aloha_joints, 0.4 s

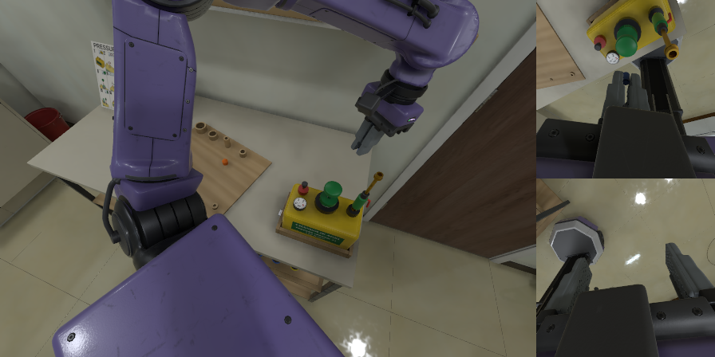R joints 153 6 -54 79 48 -96 -26, 416 -568 464, 0 0 -100, 0 -100 0, 94. L joints 154 18 32 98 -1 -92 47, 460 157 397, -13 5 -99, -26 -96 -1, 8. Torso joints 822. Base. Head 48 56. Camera 98 53 746, 37 42 -83, 74 -67 0
[2.681, 0.317, 0.559, 1.719, -0.010, -1.612, 0.825, 0.09, 2.666, 0.102, -0.938, 1.383, 0.832, -1.671, -0.456, 1.00, 0.822, 0.000, 0.000, 0.000, 0.839, 0.977]

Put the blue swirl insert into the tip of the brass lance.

[2.583, 0.202, 0.667, 1.617, 0.009, -1.601, 0.817, 0.06, 2.666, 0.100, -0.937, 1.387, 0.831, -1.669, -0.457, 1.00, 0.823, 0.000, 0.000, 0.000, 0.839, 0.977]
